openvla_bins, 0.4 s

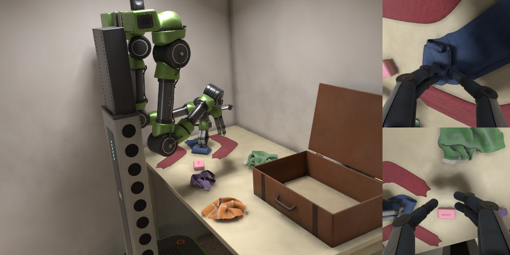R 147 19 1904, 24 89 38, 14 35 -92, 30, tips 0 -24 145, 12 23 146, -12 23 146. L 73 100 2174, -3 100 2, 38 -1 93, 23, tips 0 21 145, 12 -20 146, -12 -20 146. Base. Camera 815, -9 -95 -31

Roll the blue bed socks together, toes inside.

128 128 128 128 128 128 61 128 128 128 128 128 128 128 128 128 129 125 130 140 129 123 50 128 128 128 128 128 128 128 128 128 128 128 128
